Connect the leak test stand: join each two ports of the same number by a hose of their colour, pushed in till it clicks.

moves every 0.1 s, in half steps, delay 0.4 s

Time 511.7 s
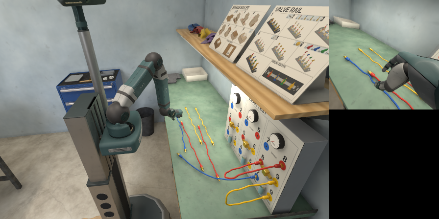C531 R512695536495591540589485544022t515522624i515573626m507544575e482566488

R509510373467494492500
R517514374468496494500
R523520376468496498500
R527526378468498500500
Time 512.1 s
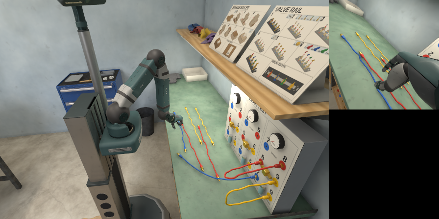C531 R513696509502598518584489553022t515522624i515573626m507544575e486560478

R524534382470498502500
R514538387472496502500
R495540406478496504500
R479538429484498503500
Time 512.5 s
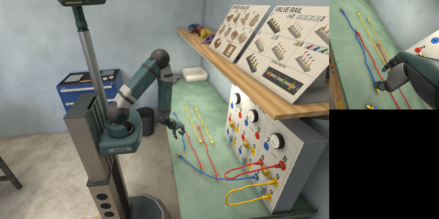C531 R515698484505600496582498558022t515522624i515573626m507544575e492558467

R477532458
R484524477
R493514490
hold
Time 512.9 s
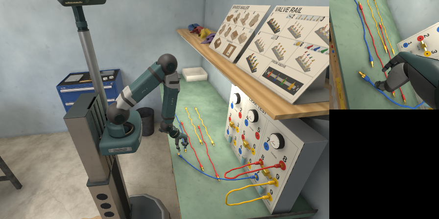C531 R517705461504597478580510559022t515522624i515573626m507544575e501563456

R500504498
hold
hold
hold
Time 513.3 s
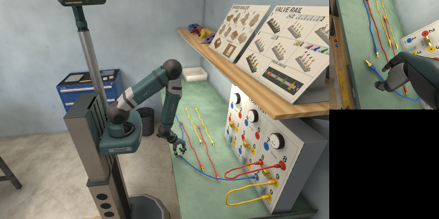C531 R513709456503597474580513559022t515522624i515573626m507544575e505568453

R506506506502500494500t500506500i500495500
R513512511503498488500
R517526515505496484500i500495500
R517536517505496484500t500504500i500494500
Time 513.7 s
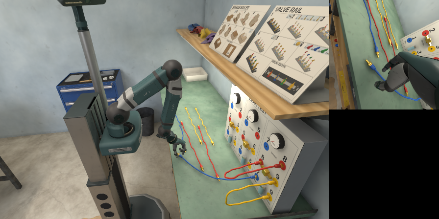C531 R513710455503596474580513558022t515522624i515573626m507544575e506568453

R513542513505498488500t500504500i500495500
R507542508t500504500i500494500
R502534502t499504500i500494500
R500522500500498498500t499504500i500494500
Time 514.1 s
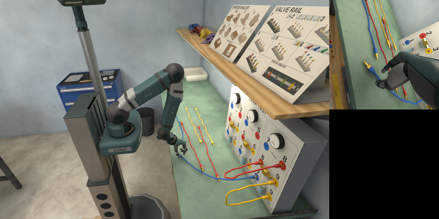C531 R516713458512596476580505560013t516527624i515568626m507544575e508573455

R500512500t500504500i501494500
R498506500502502500500t500505500i501494500
R502506500506510506500t500505500i501493500
R504506500513520511500t500505500i501492499
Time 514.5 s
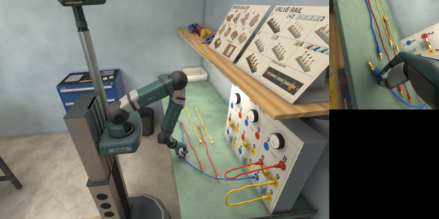C531 R518720459516596478580500560005t515532624i515560626m507544575e512584457

R508506499521532515500t500506500i501491498
R510508499527544516500t500507499
R514508499531550514500t502506498i501493498
R514508497533552512500t503511497i502489497m500500498
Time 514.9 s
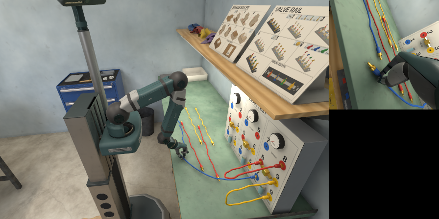C531 R518720459515597480582499557000t515536625i516556627m507544575e513585457

R514508497533552508500t504516495i502486495m500500497
R512508495534550506500i502486495m500500497
R512508493536550501500m500500497
R510508493538550497500m500500497
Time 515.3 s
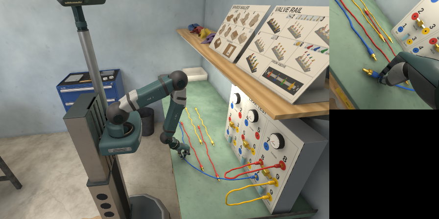C531 R520720460501600497595500530000t512535625i516553626m507544575e513583455

R507508491538550495500m500500497
R507510491540548493500m500500497
R505512492541546489500m500500497
R503512492543542485500m500500497
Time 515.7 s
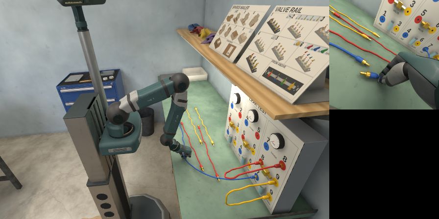C531 R522720460501598521600500495000t512535625i516552626m507544571e514584452

R503514492545540479500m500500497
R503516492544536475500m500500497
R501518490546532473500
R499518490544528471500m500501498
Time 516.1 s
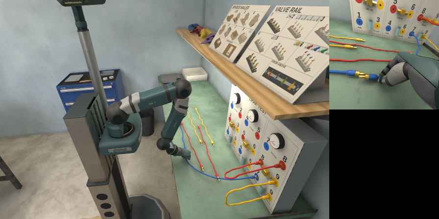C531 R523720459517588545593501463000t513535625i516552626m507544567e517592449

R499518492538520473500
R502516496528514478500
R502514496515508487500
hold
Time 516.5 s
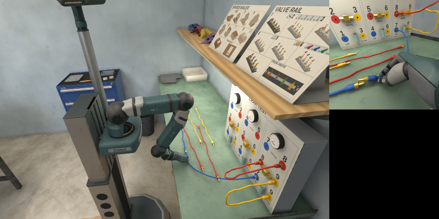C531 R524720458540569560583501444000t513535625i516552626m507544564e520609448

R504510498
hold
hold
hold
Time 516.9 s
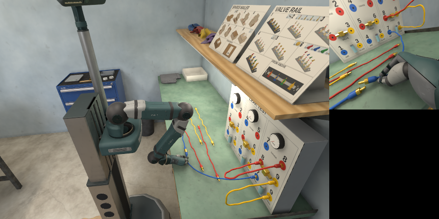C531 R524721458556549567577502436000t513535625i517551626m507545563e520624448

R506494498t504520493i503484493m500500501
R508476495t505531487i505473486m500500502
R515444487504506504500t507542478i508462476m500500501
R523418478509512509500t506535484i506467482m500500499
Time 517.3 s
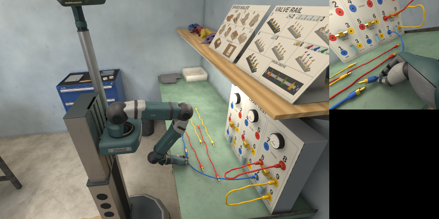C531 R524721458556548568577501436000t513535625i517551626m507545563e520624448

R536408465513518513500t505528489i505474488m500500498
R547412457515524517500t504522492i503479491
R554420446517526517500t504525491i504478490
R560426442517528517500t505524491i504479491
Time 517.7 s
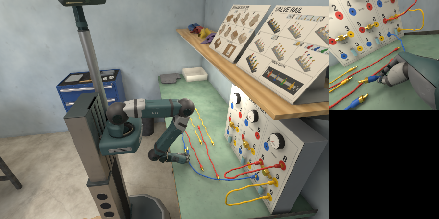C531 R526713456557548567575504433000t513536625i517552626m507545564e520618447

R562430439517528517500t504523492i503480491
R564430437517528517500t504525491i504478490
R564430437517528515500t505529488i505474487
R564430435517526515500t506532486i506470485
